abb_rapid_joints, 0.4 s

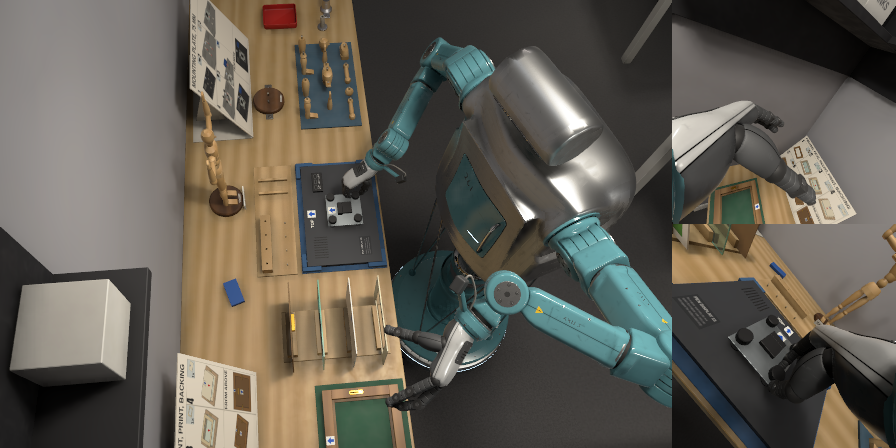R joints -23 48 -21 125 -3 -56 57, 288 -289 56, -2 0 -100, 100 -9 -2, 11, tips 15 28 124, 15 66 125, 7 44 70. L joints -16 120 45 125 65 -72 156, 510 309 609, 79 -37 -49, -37 -92 11, 96, tips 15 12 123, 21 -106 124, 4 -106 125. Torso joints 392. Base. Camera 705 472 1591, -19 -40 -90, -92 38 3
T_ROB_R: MoveAbsJ [-23.1,47.6,-21.3,125.4,-2.7,-55.9,57.0], vmax, fine, tool0;
T_ROB_R: g_MoveTo 11.4;
T_ROB_R: Set_thumb [14.6,28.3,124.0];
T_ROB_R: Set_index [14.9,65.6,125.5];
T_ROB_R: Set_middle [6.8,43.9,69.7];
T_ROB_L: MoveAbsJ [-16.0,120.0,45.3,124.9,64.6,-71.6,155.9], vmax, fine, tool0;
T_ROB_L: g_MoveTo 96.0;
T_ROB_L: Set_thumb [15.2,12.0,123.1];
T_ROB_L: Set_index [21.2,-105.6,124.3];
T_ROB_L: Set_middle [4.1,-106.2,125.3];
Set_torso [392.2];
Set_base [0.0,0.0,0.0];

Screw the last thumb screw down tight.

T_ROB_R: MoveAbsJ [-23.0,47.4,-21.5,125.4,-2.7,-56.1,56.9], vmax, fine, tool0;
T_ROB_R: Set_thumb [1.3,29.7,123.9];
T_ROB_R: Set_index [28.8,64.1,125.4];
T_ROB_R: Set_middle [6.8,43.8,69.8];
Set_base [0.1,0.0,0.0];
